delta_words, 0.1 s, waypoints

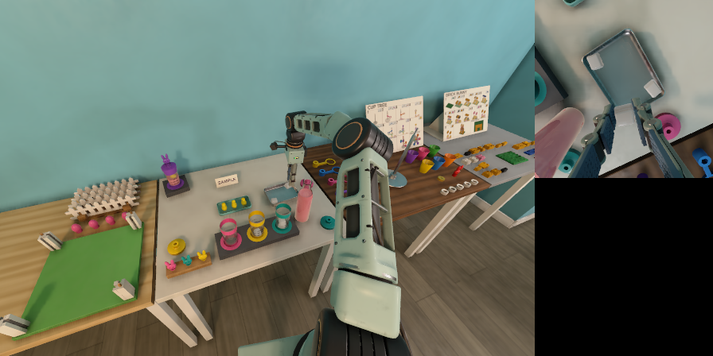R 105 627 701, 0 100 1, -11 -1 99, 27. Base. Camera 740, 0 66 75, 100 0 0

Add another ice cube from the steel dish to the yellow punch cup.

R left 45 up 41 near 66 tipnear 1 cw 13 close 2 B500500500
